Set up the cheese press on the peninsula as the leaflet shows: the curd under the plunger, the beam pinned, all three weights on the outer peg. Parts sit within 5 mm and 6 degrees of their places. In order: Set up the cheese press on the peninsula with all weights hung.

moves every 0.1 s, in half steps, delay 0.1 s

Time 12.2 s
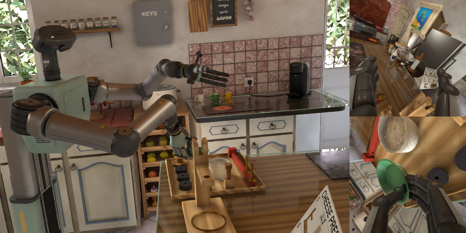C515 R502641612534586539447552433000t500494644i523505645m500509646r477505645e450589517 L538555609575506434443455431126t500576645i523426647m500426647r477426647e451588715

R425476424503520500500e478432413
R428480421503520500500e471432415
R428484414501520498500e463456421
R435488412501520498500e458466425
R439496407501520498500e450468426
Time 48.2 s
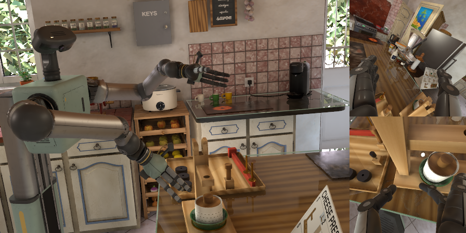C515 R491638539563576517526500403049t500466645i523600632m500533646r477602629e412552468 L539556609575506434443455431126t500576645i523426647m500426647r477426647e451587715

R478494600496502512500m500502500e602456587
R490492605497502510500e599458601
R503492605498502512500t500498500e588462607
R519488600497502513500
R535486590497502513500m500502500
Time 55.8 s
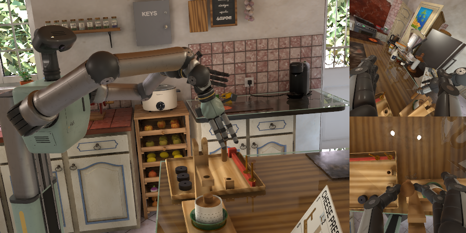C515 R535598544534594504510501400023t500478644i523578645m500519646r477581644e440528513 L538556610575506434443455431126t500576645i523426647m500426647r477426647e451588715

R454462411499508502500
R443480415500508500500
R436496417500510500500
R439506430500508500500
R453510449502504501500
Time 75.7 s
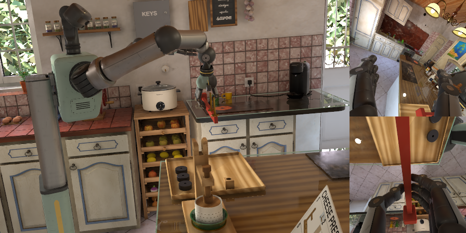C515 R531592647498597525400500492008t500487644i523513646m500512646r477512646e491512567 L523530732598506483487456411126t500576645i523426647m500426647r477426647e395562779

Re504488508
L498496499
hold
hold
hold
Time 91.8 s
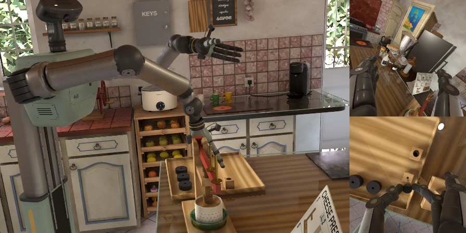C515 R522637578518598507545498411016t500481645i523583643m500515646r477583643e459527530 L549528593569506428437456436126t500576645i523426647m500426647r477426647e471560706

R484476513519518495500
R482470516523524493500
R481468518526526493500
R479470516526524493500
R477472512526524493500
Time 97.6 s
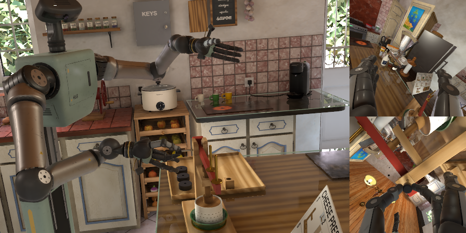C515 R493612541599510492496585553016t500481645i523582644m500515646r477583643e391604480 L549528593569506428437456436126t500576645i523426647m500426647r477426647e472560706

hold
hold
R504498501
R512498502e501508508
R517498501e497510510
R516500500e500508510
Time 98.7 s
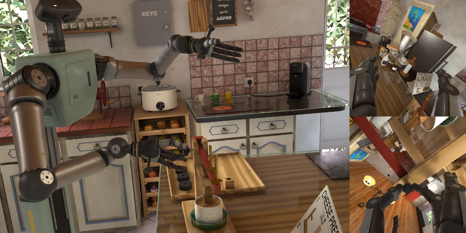C515 R501612542599510492496585553016t500481645i523582644m500515646r477583643e393606483 L549528593569506428437456436126t500576645i523426647m500426647r477426647e472560706

R514498501t500509497m500486495r500504497
Rt500503499m500495499r500502499
Rt500499500m500501500r500501500
hold
Rt500499500
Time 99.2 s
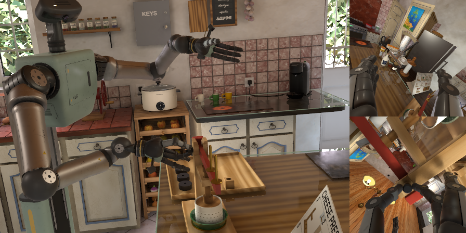C515 R503611542599510492496585553019t500480645i523582644m500517647r477584643e395606483 L548528593569506428437456436126t500576645i523426647m500426647r477426647e472560706

Rt500499500m500500499
Rt500497500i500504498m500504500r500503498
Rt500492500i500509494m500509500r500508495
Rt500491500i500511493m500510500r500513491
Rt500494500i500510493m500507500r500513491
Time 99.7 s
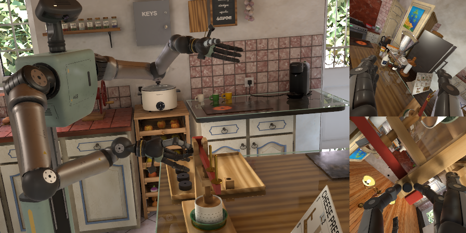C515 R503612542599510492496585553032t500474645i523590639m500524646r477591639e395606483 L549528593569506428437456436126t500576645i523426647m500426647r477426647e472560706

Ri500511492m500503500r500509493
Ri500509493
Rr500505496
Ri500503497
Ri500502498
Rr500502498
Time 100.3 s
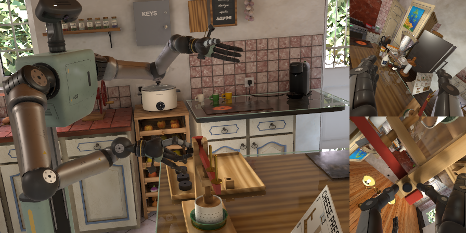C515 R503612542599510492496585553038t500471645i523600631m500527646r477601631e395606483 L549528593569506428437456436126t500576645i523426647m500426647r477426647e472560706

Ri500503497r500502498
R494498501
R476500498r500503497
R456502498496498499500t500499500i500504497m500501500
R449506505487490500500
R457512514477484500500t500498500i500502498m500502500
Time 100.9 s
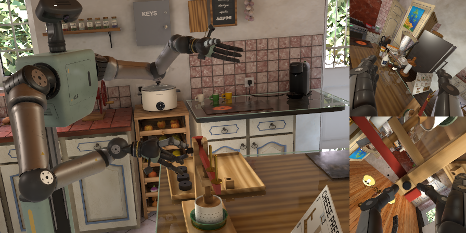C515 R497612542599510493495586551039t500471645i523601630m500527646r477600631e390605480 L549528593569506428437456436126t500576645i523426647m500426647r477426647e472560706

R472516519470480502500
R486518520469478503500t500498500m500502500
R494518521470478502500t500498500m500502500
R495516522470478502500
R494516521472478503500t500498500m500502500e509466473
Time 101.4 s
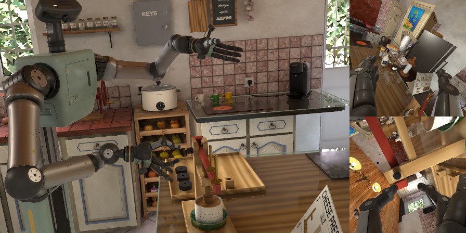C515 R492617547599512510486596524043t500469645i523603629m500530646r477600631e387598474 L549528593569506428437456436126t500576645i523426647m500426647r477426647e472560706

R494514521470476502500t500498500
R494516521469476503500t500497500m500503500
R495518522469478503500t500498500m500502500
R494516523472478503500t500497500m500503500
R495514522472478503500t500498500m500502500
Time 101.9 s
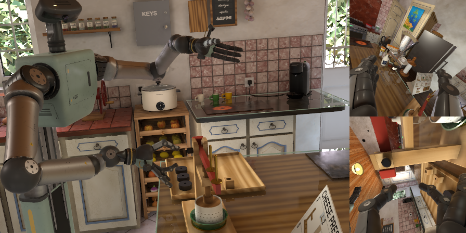C515 R491622554595520526482598492048t500466645i523603629m500532646r477600631e389591469 L549528593569506428437456436126t500576645i523426647m500426647r477426647e472560706

R495516522469478503500t500497500m500503500
R495518522469478503500t500498500m500502500
R495516522470478502500t500497500m500502500
R495514522472478503500t500498500
R495516522471478505500t500497500m500502500
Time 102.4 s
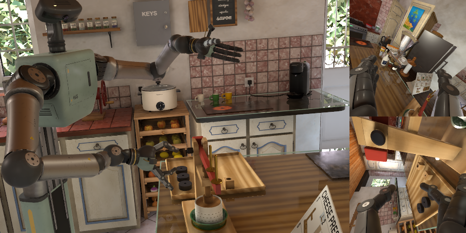C515 R490627560587531537484591461054t500463645i523603629m500535646r477600631e393586466 L549528593569506428437456436126t500576645i523426647m500426647r477426647e472560706

R496516520469478503500t500498500
R497516523470478502500t500497500m500503500
R497516523472478503500t500498500m500502500
R498516522469478503500t500497500m500503500
R498516522469478503500t500498500m500502500e543478504
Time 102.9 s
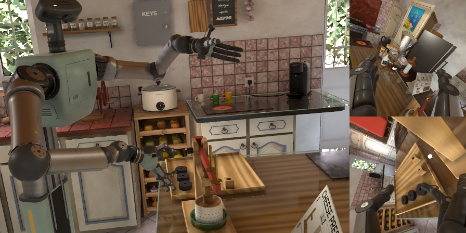C515 R490632566578545544493576435060t500460645i523603629m500538646r477600631e400582466 L549528593569506428437456436126t500576645i523426647m500426647r477426647e472560706

R498518522471478505500t500497500m500503500
R501518521469476503500t500498500m500502500
R501518521469478503500t500497500m500503500
R501516521469478503500t500498500m500501500
R502518520472478503500t500497500m500503500
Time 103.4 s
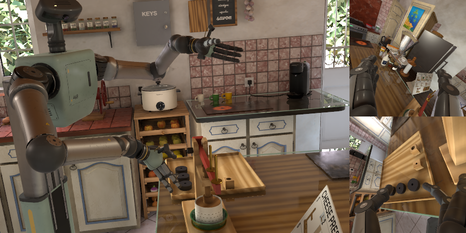C515 R490638572567559544507554416066t500457645i523603629m500541646r477600631e412577470 L549528593569506428437456436126t500576645i523426647m500426647r477426647e472560706

R503518518472478503500t500498500m500501500
R503518518471478505500t500497500m500503500
R504518521469478503500t500499500m500501500
R504518521469480503500t500497500m500503500
R504518521469478503500t500499500m500501500
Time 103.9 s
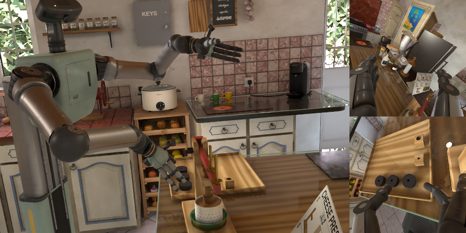C515 R492643577557573538525529408071t500455645i523603629m500543646r477601631e427574478 L549528593569506428437456436126t500576645i523426647m500426647r477426647e472560706

R505518519470478502500t500497500m500503500
R503520518470478502500t500499500m500501500
R503520518471480505500t500497500m500503500
R505518519472480503500t500499500m500501500
R503514515477484502500t500497500m500503500
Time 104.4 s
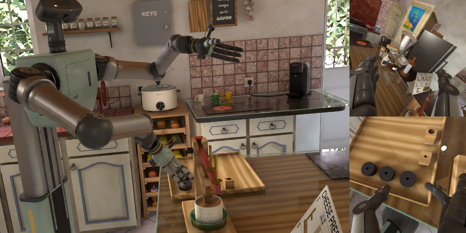C515 R494649582548583527543504410076t500452645i523603629m500546646r477601631e441570492 L549528593569506428437456436126t500576645i523426647m500426647r477426647e472560706

R501508508483490502500
R500502503492494501500
hold
hold
hold
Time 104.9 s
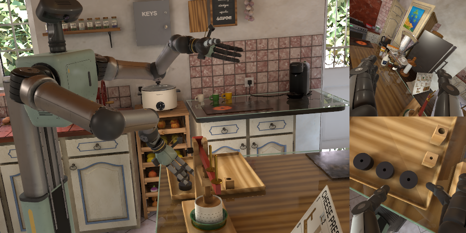C515 R494651584546586522550496413080t500450645i523603629m500548646r477601631e445569497 L549528593569506428437456436126t500576645i523426647m500426647r477426647e472560706

hold
R502508501t500501500m500499500
R506518502t500503500m500498500r500502498
R512528504m500496500
R513534506t500508500i500497503m500488500r500499500
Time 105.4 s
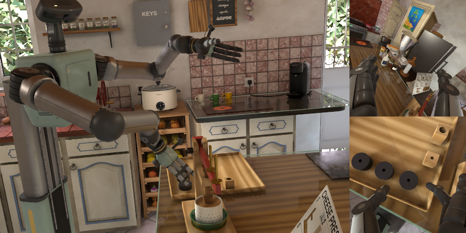C515 R496654585546586522550496413078t500452645i523603629m500547646r477601631e445571498 L549528593569506428437456436126t500576645i523426647m500426647r477426647e472560706

R512536504500502500500t500501500i500501500m500497500r500502498
R510532503t500502500m500498500
R507526503t500502500i500501499e506504515
R503520503t500502500e509496515
R502508501r500504496
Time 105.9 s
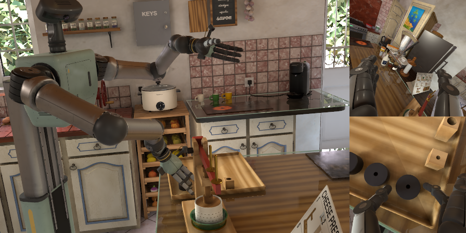C515 R499663586545586521549496413068t500456645i523602630m500542646r477599632e446573502 L549528593569506428437456436126t500576645i523426647m500426647r477426647e471560706

hold
hold
Rt500502500m500498500
Rt500505500m500495500r500504497
Rt500508500m500491500
Rt500511500m500489500
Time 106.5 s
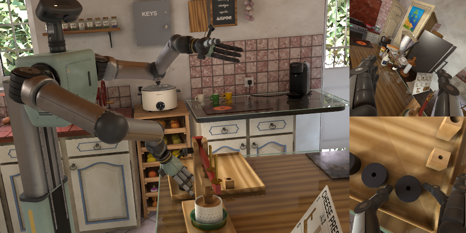C515 R500664586546586521549496413062t500459645i523601630m500539646r477600631e446573502 L549528593569506428437456436126t500576645i523426647m500426647r477426647e471560706

Rt500501500m500499500
Rt500506499i500500499m500490498r500499501
Rt500513497i500497502m500478494r500495504
Rt500524493i500495504m500464487r500494505
Rt500525493i500494504m500465487r500494505
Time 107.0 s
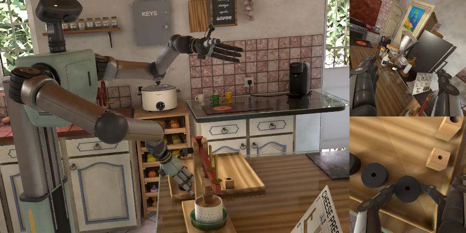C515 R500664586546586521549496413047t500466644i523597634m500530646r477599632e446573502 L549528593569506428437456436126t500576645i523426647m500426647r477426647e471560706

Rt500526492i500496503m500464486r500494505
Ri500497502r500494505
R497484497r500493505
R497470497
R498454499
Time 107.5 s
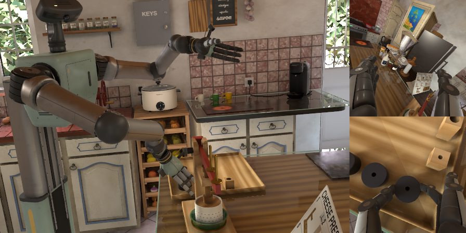C515 R500662586546586521549496413045t500467644i523587641m500530646r477591638e446572501 L549528593569506428437456436126t500576645i523426647m500426647r477426647e471560706

R496444499i500502499r500497502
R496452499
R497466500
R497480500
R498490499
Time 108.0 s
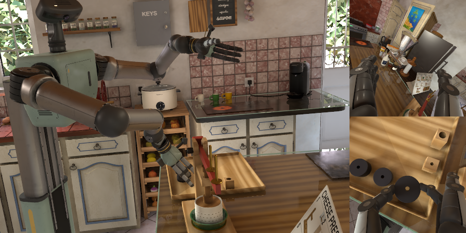C515 R499652586546586522549496413045t500467644i523588641m500530646r477588641e447567500 L549528593569506428437456436126t500576645i523426647m500426647r477426647e471560706

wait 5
R497496497
hold
hold
hold
R481486485500502500500
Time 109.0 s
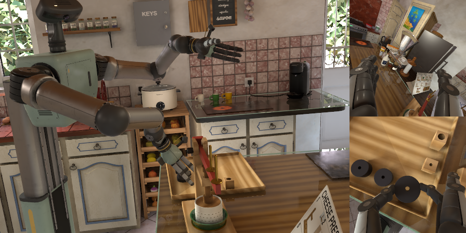C515 R500651586546586522549496413045t500467644i523589640m500530646r477587641e447567500 L549528593569506428437456436126t500576645i523426647m500426647r477426647e471560706

R467472468500504500500
R453460449498508499500
R442450438500510500500
R440446431500512500500
R442444425500512500500
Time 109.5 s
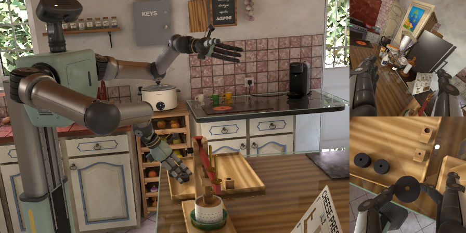C515 R487641572547586518542496409045t500467644i523589640m500530646r477587641e441560488 L549528593569506428437456436126t500576645i523426647m500426647r477426647e471560706

R448442424499512502500
R455442422499512502500
R461442417499514502500
R470442416500514500500
R482442414500512500500
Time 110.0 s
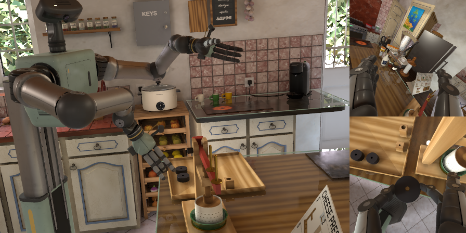C515 R477626551549586512531496405045t500467644i523589640m500530646r477587641e426550471 L549528593569506428437456436126t500576645i523426647m500426647r477426647e471560706

R495442411499512502500
R511444411499514502500
R524446414500512500500
R534448414500512500500
R536448414500512500500e450478480
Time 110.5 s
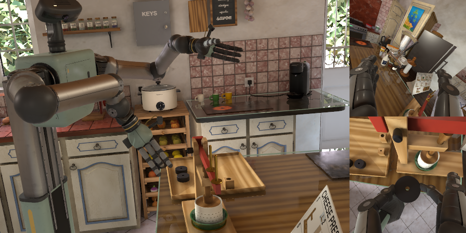C515 R481612527550586507520496402045t500467644i523589640m500530646r477587641e407542460 L549528593569506428437456436126t500576645i523426647m500426647r477426647e471560706

R538450415498512499500e460476486
R537450416498512499500
R535450418500510500500
R537450416498510499500
R538450415498512499500
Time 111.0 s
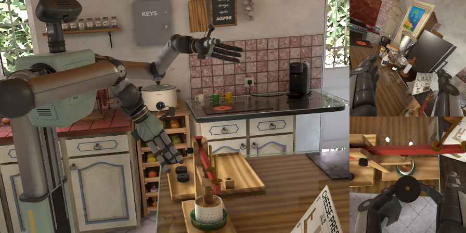C515 R492599503550586501510496401045t500467644i523589640m500530646r477587641e398537457 L549528592569506428437456436126t500576645i523426647m500426647r477426647e472560706

R537450419500512500500
R538450418500512500500
R538450418498512499500e515480507
R538450418498512499500e514466509
R535452425498510499500e517460511
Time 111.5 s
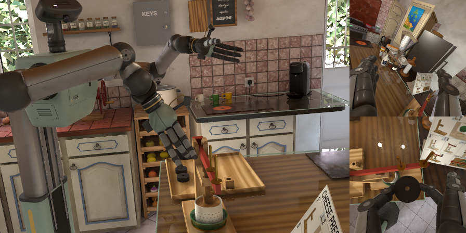C515 R503586479550587496499496400045t500467644i523589640m500530646r477587641e398532458 L549528592569506428437456436126t500576645i523426647m500426647r477426647e471560706

R528460440498508499500e517466511
R518470458498508499500e515474510
R508482481e515490507
R500492497e510500503
Re506500502
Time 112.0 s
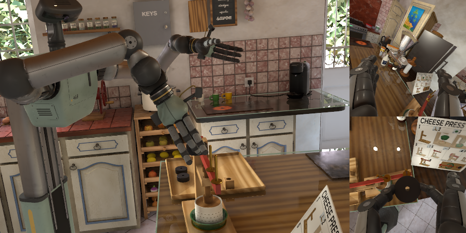C515 R508580469550586493494495400045t500467644i523589640m500530646r477587641e401527459 L549528592569506428437456436126t500576645i523426647m500426647r477426647e471560706

hold
hold
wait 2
R496494505
R498494506
hold
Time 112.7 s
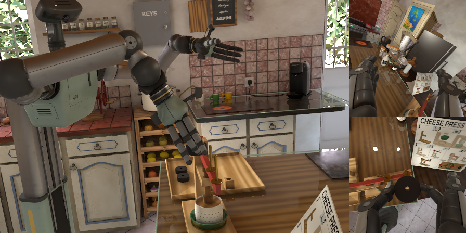C515 R508580469550586493494495400045t500467644i523589640m500530646r477587641e401527459 L549528592569506428437456436126t500576645i523426647m500426647r477426647e471560706

hold
hold
R516498500
R537498499502500501500
R550500499
R550502499499500502500
